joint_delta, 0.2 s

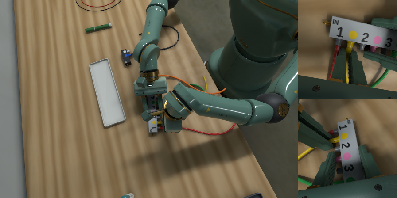R joints 117 0 -84 50 -93 54 -32, 766 133 17, 35 69 -64, 89 -46 -1, 40. L joints 108 21 -53 63 111 -129 -129, 751 185 16, 22 -12 -97, -48 -88 0, 6. Torso joints 65. Camera 827 349 676, -10 -38 -92, -86 50 -11

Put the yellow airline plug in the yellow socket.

R498493508490519521461490 L501491504489483512489494
